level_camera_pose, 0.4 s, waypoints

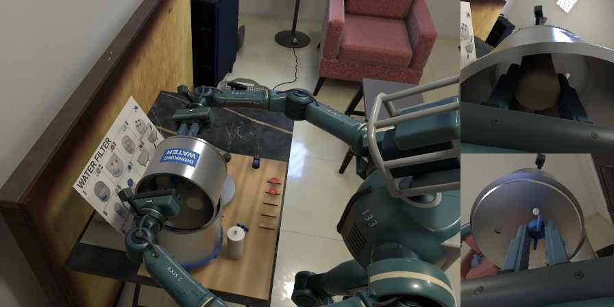R -103 764 864, -21 -3 -98, -94 29 19, 20. L -133 757 720, 18 -3 98, 90 -40 -18, 46. Base. Camera 1836, 2 69 73, 100 -3 0
R474691466479497402406529519020 L467689430518497598590460482046 B500500500

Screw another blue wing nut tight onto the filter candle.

R474691466480498402406529519000 L467689431518497598590460482036
